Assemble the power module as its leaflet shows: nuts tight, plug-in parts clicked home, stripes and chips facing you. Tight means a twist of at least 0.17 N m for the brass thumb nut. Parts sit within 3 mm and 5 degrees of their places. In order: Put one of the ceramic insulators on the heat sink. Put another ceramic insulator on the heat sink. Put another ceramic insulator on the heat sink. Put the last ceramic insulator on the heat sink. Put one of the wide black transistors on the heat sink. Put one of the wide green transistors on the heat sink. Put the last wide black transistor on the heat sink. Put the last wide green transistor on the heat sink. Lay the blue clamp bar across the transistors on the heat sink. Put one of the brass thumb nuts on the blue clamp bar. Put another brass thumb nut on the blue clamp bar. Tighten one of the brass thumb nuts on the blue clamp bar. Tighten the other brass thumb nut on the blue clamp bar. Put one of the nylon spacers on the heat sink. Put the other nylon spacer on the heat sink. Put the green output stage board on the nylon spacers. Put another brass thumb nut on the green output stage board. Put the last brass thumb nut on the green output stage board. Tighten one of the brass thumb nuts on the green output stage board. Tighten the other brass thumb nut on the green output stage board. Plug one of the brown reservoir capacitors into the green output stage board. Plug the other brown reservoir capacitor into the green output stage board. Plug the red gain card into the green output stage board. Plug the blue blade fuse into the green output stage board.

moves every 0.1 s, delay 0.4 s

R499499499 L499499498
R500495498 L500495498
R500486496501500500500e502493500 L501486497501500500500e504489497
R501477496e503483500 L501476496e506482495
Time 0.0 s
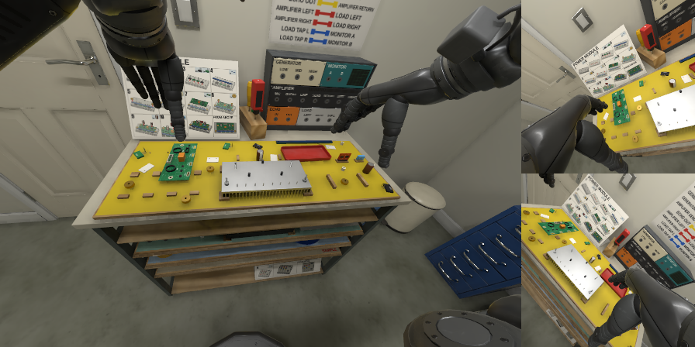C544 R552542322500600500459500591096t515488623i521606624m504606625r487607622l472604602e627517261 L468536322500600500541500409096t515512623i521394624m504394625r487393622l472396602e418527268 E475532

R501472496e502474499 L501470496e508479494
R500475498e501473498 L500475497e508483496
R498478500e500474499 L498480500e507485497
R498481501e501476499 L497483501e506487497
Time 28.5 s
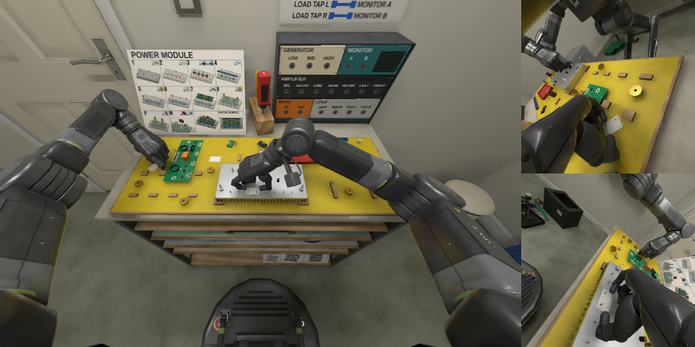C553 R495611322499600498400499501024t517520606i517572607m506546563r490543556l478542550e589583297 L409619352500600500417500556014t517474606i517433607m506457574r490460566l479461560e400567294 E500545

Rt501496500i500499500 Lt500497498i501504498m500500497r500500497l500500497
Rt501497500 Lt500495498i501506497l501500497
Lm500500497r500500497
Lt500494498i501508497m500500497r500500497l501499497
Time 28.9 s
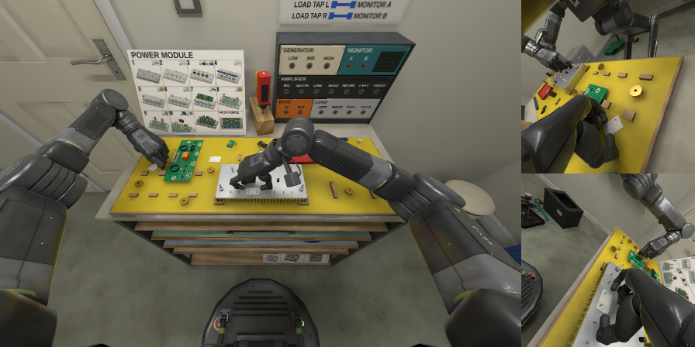C553 R495611322499600499400499501031t515516607i516578607m506546563r490543556l478542550e589583297 L409619352500600500417500555011t517472607i518435608m506457574r490460566l479461560e400567295 E500545

Rt501498500 Lm500500497
Lm500500497r500500497l500500498
R501499499t502498500 Lm500500497r500500497l500500498
R501494499
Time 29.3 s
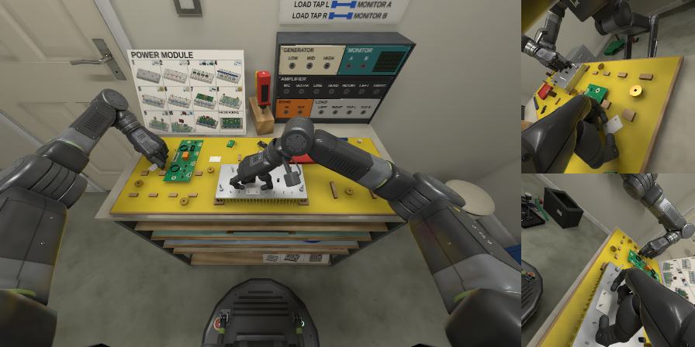C553 R495611322499600499400499501031t515515607i516577607m506546563r490543556l478542550e589583297 L409619352500600500417500556011t517472606i518435608m506457571r490460563l479461557e400567295 E500545

R503488499500499500500 Lm500500497r500499497l500499498
R511480500500495501500t500502499m500499504r500499502l500499501
R522474501500491501500t499503499m500498507r500498506l501498505
R536474503500486500500m500498507r500499504l500498504 Lm500499498r499499499l500499499
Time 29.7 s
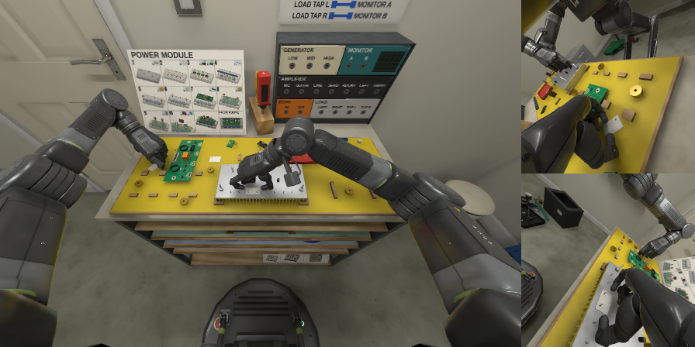C553 R495611322499600498400499501032t516514607i516577607m506546563r490543556l478542550e589583297 L409619352500600500417500556011t517472607i518435608m506457567r490460559l479460554e400567294 E500545

R545479503500482500500m500499507r501497504l501498506
R550482503500480500500r500498504 L501496499
R551484503500479500500m500500503l501499504e521487492 L501491499m500499499r500498499
R552485503501479500500r500500502 L501485499
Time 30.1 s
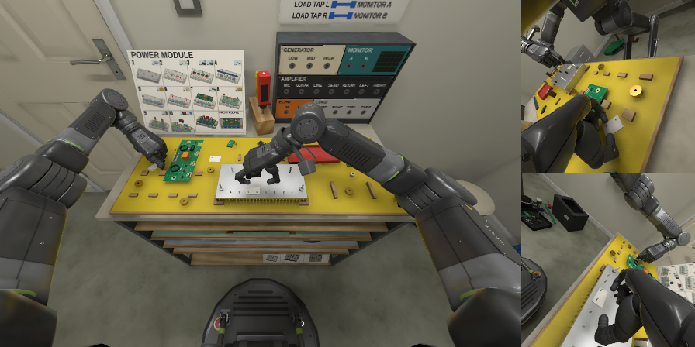C553 R501603322499600499400498491030t517516607i516577607m506544568r490541559l478540553e592579297 L409619352500600500417500556011t517472607i518435608m506457564r490459557l479459552e400567294 E500545

R552485503501479500500m500500501r500500502 L501479498
R552486503500479499500 L505467497500501500500
R552486503500479499500r500501501e511486496 L510457495499503500500e495481499
R553486503500479499500r500501501e514476495 L521456490500508500500e493478498
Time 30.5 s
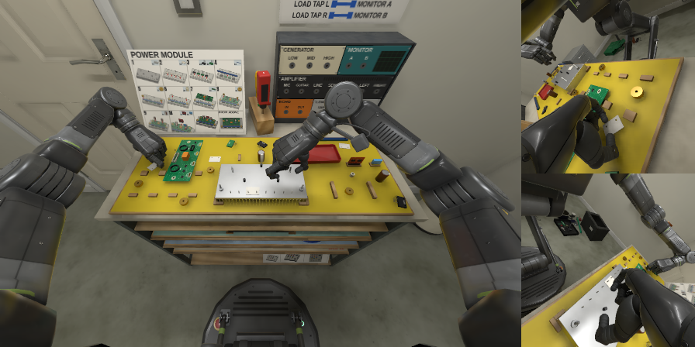C553 R522595324499600499407498463029t516516607i516577607m506543573r490539564l479539559e601574294 L409617352500600500417500555012t517472607i518436608m506455562r490458556l478459551e400566294 E500545

R552486503500479499500e515468495 L533464484500512500500e493481497
R551486503500479499500e513466495 L543476480500515500500e495483499
R549488503500480499500e511469495 L548488479499517500500e500484501
R539492503500484499500e508473495 L550496478499518500500e505485505
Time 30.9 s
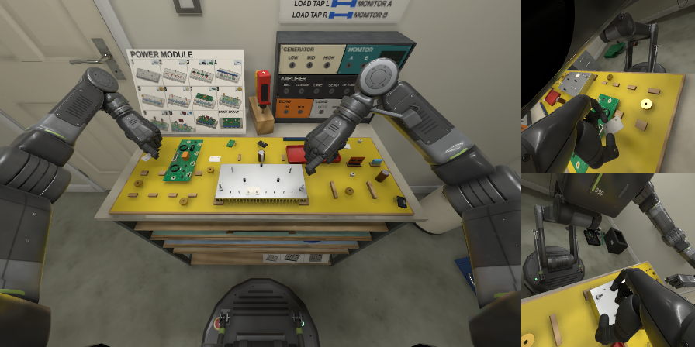C553 R544589325499600500422499437029t516516607i516577607m506543574r490540565l479539559e607569291 L412603351500600500419500558012t517472607i518436608m506455562r490457556l478459551e397561293 E500545

R528496502500489499500e505476496 L550499478500519499500e509491507
R514499500500494499500e502485498 L550500477500519499500e513498510
L551500477500519499500e518501513
L550500478499518500500e522496515
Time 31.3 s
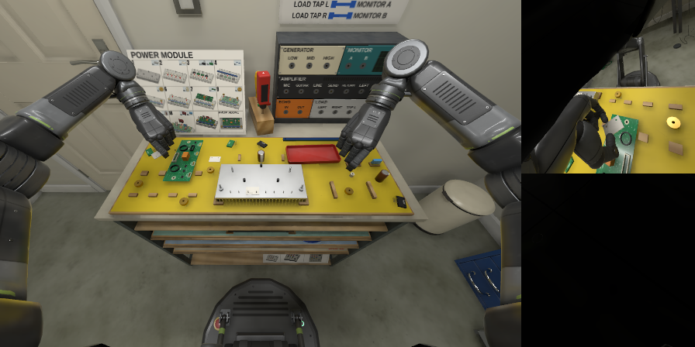C553 R564585327499600500443499418029t516516607i516577607m506543574r490540566l479539559e614556288 L430595343499600500434500575012t517472607i518436608m506455562r490457556l478459551e394553292 E500545

L550499478499518500500e526491516
L550499478500518499500e528494516
L550500477500519499500e533498517
L548505478500519499500e535503516
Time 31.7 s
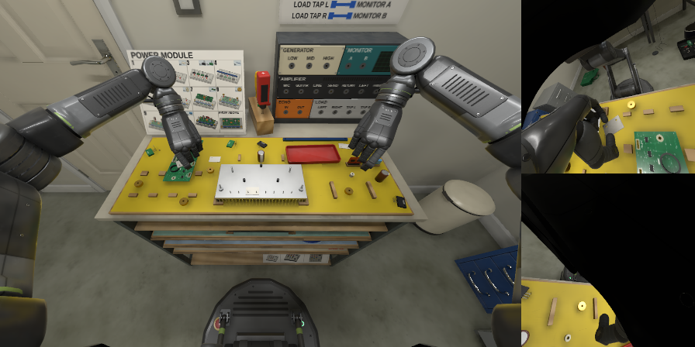C553 R569585328500600500450500413029t516516607i516577607m506543574r490540566l479539559e615550287 L448595335499600500454499589012t517472607i518436608m506455562r490457556l478459551e399551296 E500545

L545510480500517499500e535506514
L535520484500513500500e530511511
L521527489500508500500e519514506
L509524494
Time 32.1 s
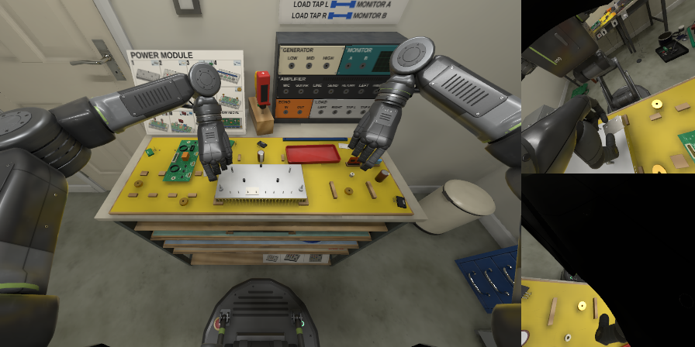C553 R569585328500600500450500413029t516517607i516577607m506543574r490540566l479539559e615550287 L472596325499600500483500599012t517472607i518436608m506455562r490457556l478459551e411549303 E500545

L501515498500501499500
L498507499
hold
hold
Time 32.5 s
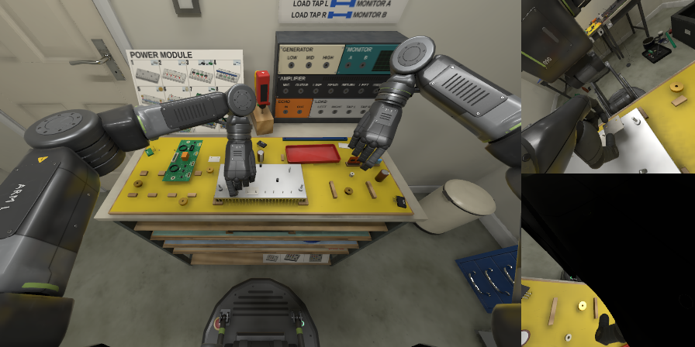C553 R569585328500600500450500413029t516516607i516577607m506543574r490540566l479539559e615550286 L485604319499600500500500600012t517472607i518436608m506455562r490457556l478459551e422552307 E500545

hold
hold
hold
R498498499 L498499500
L497499500
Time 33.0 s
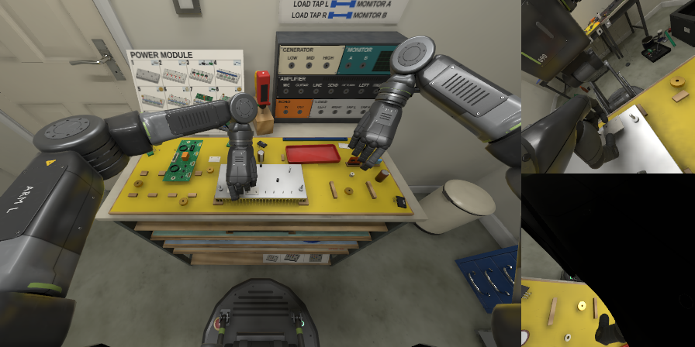C553 R569585328500600500450500413029t516516607i516577607m506543574r490540566l479539559e615550287 L485608319500600500500500600012t517472607i518436608m506455562r490457556l478459551e423555307 E500545

R498498499
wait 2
L500500498501501503500
L501500498503502505500
L501501499
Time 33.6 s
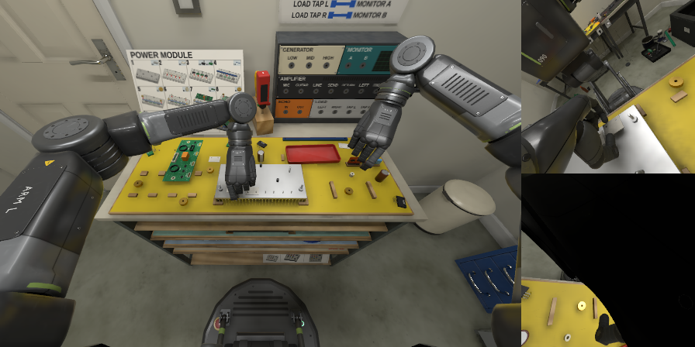C553 R569584328500600500450500413029t516516607i516577607m506543574r490540566l479539559e615550287 L484608320500600500500500600012t517472607i518436608m506455562r490457556l478459551e423555307 E500545

L499501499
L499502499
L499502499
L499502499
